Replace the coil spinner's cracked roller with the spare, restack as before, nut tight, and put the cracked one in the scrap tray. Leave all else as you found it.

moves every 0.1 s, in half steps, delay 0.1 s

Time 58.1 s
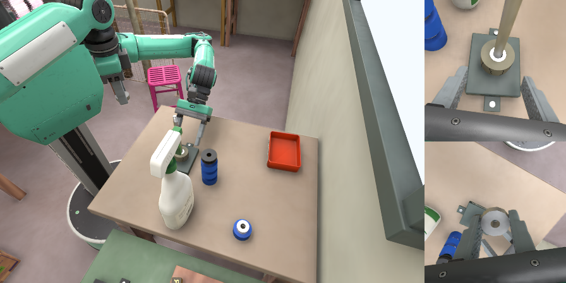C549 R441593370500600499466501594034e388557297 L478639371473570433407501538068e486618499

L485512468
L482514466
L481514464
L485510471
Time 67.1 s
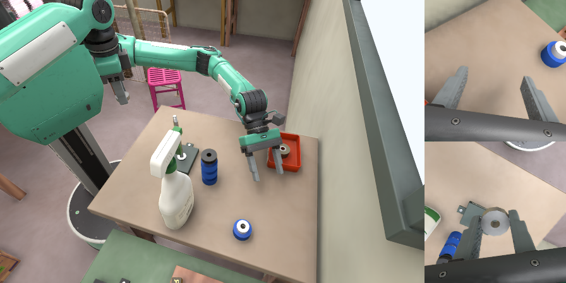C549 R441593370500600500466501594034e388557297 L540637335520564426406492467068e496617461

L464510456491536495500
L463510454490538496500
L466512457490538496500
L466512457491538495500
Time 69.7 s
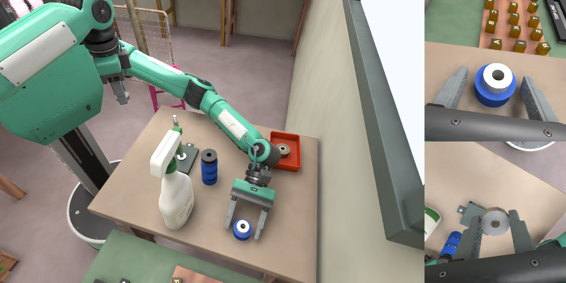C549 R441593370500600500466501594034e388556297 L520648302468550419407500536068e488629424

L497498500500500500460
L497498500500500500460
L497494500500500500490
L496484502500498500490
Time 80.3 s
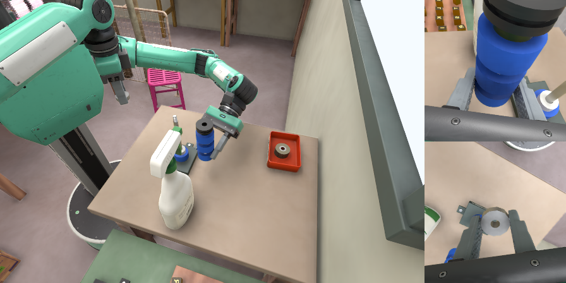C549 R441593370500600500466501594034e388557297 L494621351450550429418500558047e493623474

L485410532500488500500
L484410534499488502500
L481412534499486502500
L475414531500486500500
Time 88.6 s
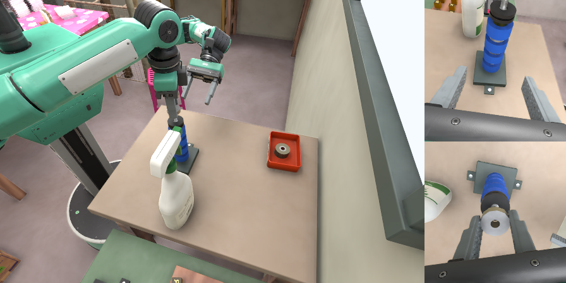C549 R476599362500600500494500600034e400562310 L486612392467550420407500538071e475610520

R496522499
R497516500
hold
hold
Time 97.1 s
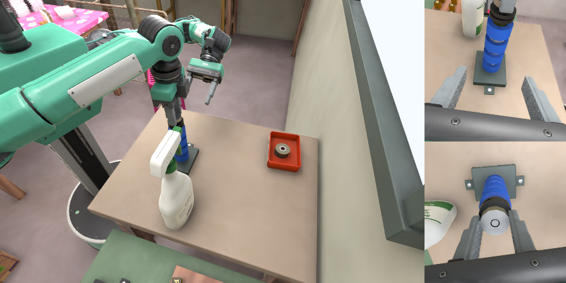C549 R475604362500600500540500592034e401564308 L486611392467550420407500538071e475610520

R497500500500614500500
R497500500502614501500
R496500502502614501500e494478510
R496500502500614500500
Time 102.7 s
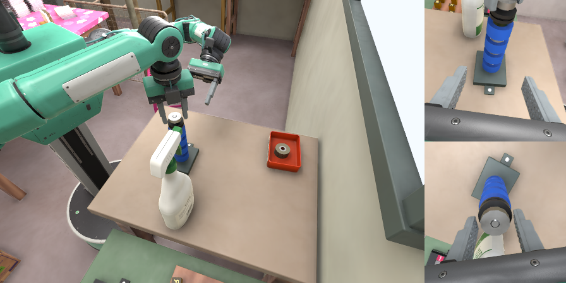C549 R475604362500600500585500552046e400563309 L486612391467550420407500538071e475610520

R496500499500388500500
R496500499500388500500
R497498500498386499500
R497498500498392499500
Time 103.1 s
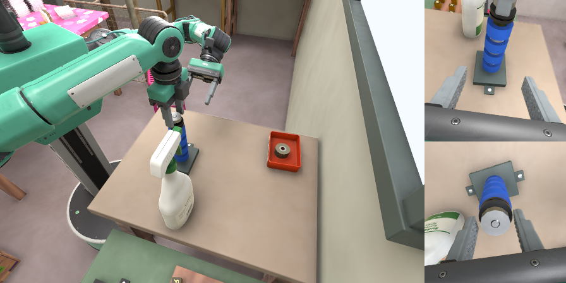C549 R475604362500600500522500598046e402568308 L486612391467550420407500538071e475610520

R497498500500430500500e505506504
R496498499500474500500
hold
R496498499500500500460
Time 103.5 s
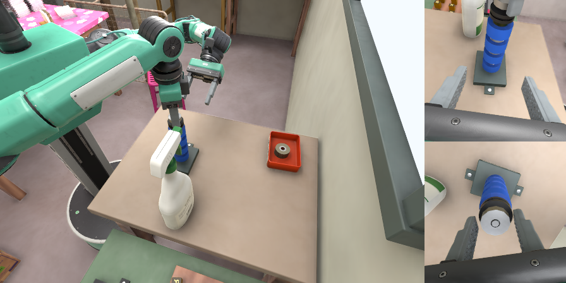C549 R475604362500600500480500598046e402568308 L486612392467550420407500538071e475610520

R497498500500500500460
R497498500500500500466
hold
R497498500500508500500
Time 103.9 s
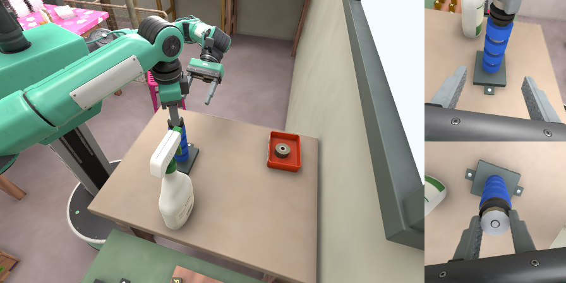C549 R475604362500600500480500598034e402568308 L486611391467550420407500538071e475610520

R497498500500544500500
R497498500500582500500
R497498500500604500500
R497498500500608500500
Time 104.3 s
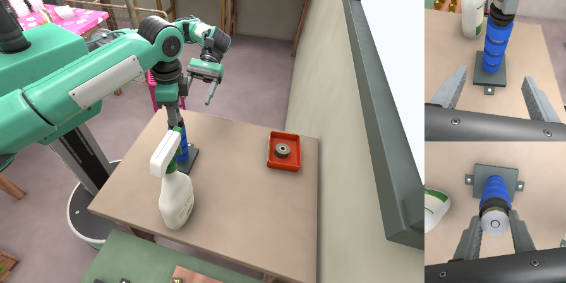C549 R475604362500600500519500598034e401566308 L486611391467550420407500538071e475610520

R497498500500606500500
R497498500502606501500
R497498500502606501500e495478509
R497498500500608500500
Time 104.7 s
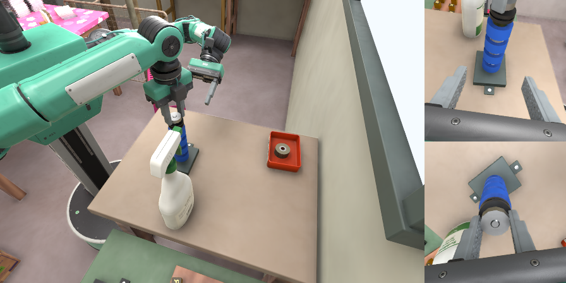C549 R475604362500600500582500557034e400562309 L486611391467550420407500538071e475610520

R497498500500606500500
R497498500500608500500
R497498500500608500500
R499498502500608500500
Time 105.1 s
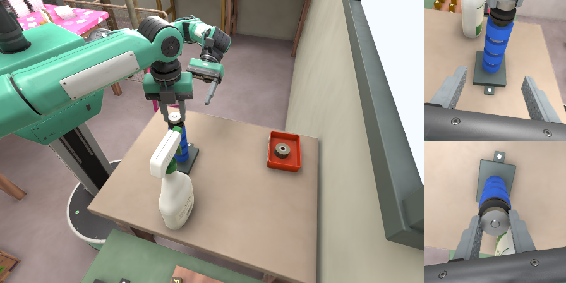C549 R475604362500600500599500484034e398557310 L486611391467550420407500538071e475610520

R499498502502608501500e494474516
R499498502502606501500
R499498502500606500500
R499498502500608500500
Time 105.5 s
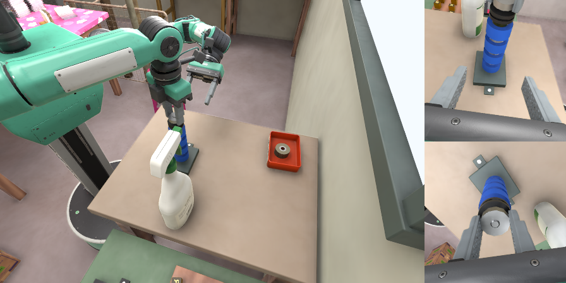C549 R475604362500600500559500420034e396552313 L486611391467550420407500538071e475610520

R499498502500608500500
R499500502501608498500
R499500502501608498500e492472522
R499500502500606500500
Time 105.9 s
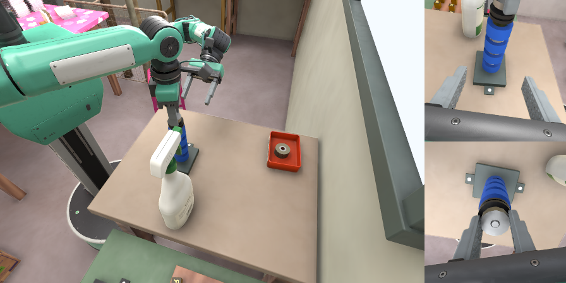C549 R475605362500600500486500401034e394546316 L486611391467550420407500538071e475610520

R499500502500606500500
R499500502501606498500
R499500502501608498500
R499500502500608500500e494474532
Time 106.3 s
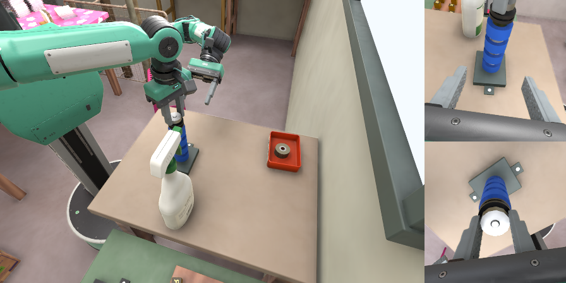C549 R475604362500600500427500431034e393542320 L486611391467550420407500538071e475610520

R499500502501610498500
R499500502501610498500
R499500502500610500500
R497498500500602500500e494476540
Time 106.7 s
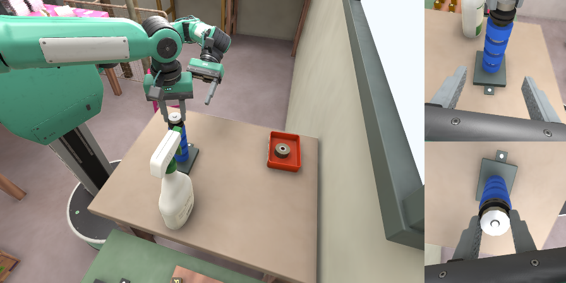C549 R475605362500600500401500510035e390535328 L486611392467550420407500538071e475610520

R498498499501568498500
hold
hold
hold
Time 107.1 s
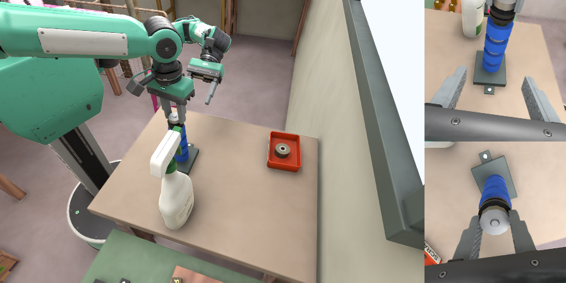C549 R476605362500600500412500548034e389532331 L486611392467550420407500538071e475610519

R496498499500536500500
R497498500500564500500
R497498500500554500500
R497498500
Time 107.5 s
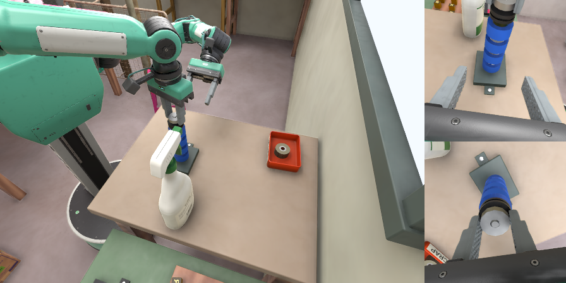C549 R476605362501600500427500569036e388530334 L486611391467550420407500538071e475610519

hold
R496498499500502500500
R494498500500502500524
hold
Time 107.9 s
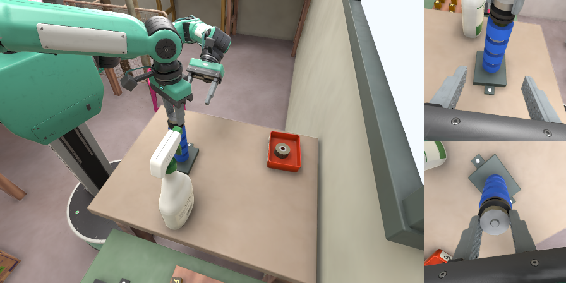C549 R476605362500600500431500572035e388530334 L486612391467550420407500538071e475610519

hold
hold
R498496499
R498488499
R497476500
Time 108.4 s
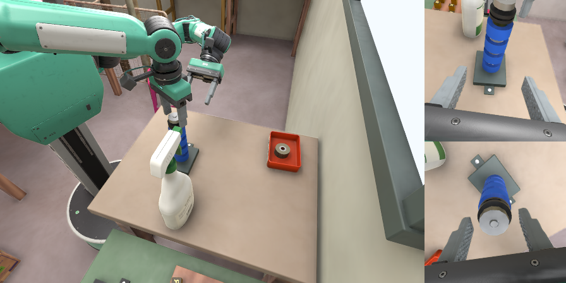C549 R476604362500600500431500573059e388530334 L486611392467550420407500538071e475610519

R494454500
R494436500
R489432501500490500500
R483436501500480500500
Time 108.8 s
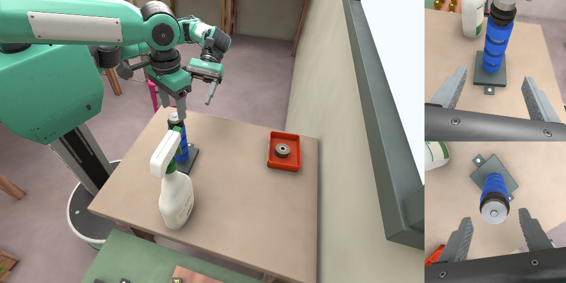C549 R475596362500600500431500573059e386528335 L486611392467550420407500538071e475610520

R477442502500472500500
R473444503500466500500
R475450505500468500500
R478458504500474500500
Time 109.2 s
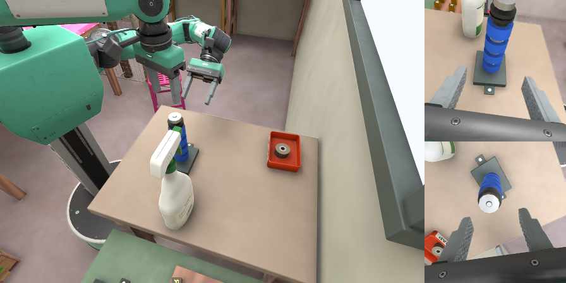C549 R471583363500600500417500556059e382525333 L486611391467550420407500538071e475610519

R483470504500480500500
R489482501500488500500
R493492499500494500500
R496496499
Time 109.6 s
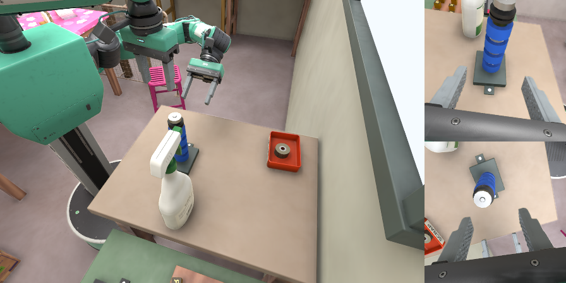C549 R469577364500600500411500545059e380524333 L486611392467550420407500538071e475610520

hold
hold
hold
hold
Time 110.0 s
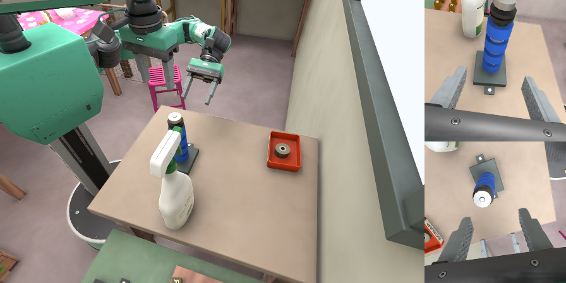C549 R469577364500600500411500545059e380524333 L486612392467550420407500538071e475610519

hold
hold
hold
hold
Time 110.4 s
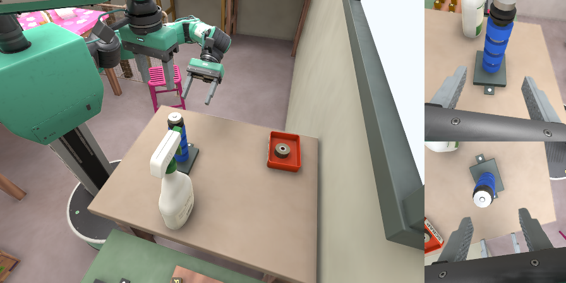C549 R469577364500600500411500545059e380524333 L486611392467550420407500538071e475610519

done
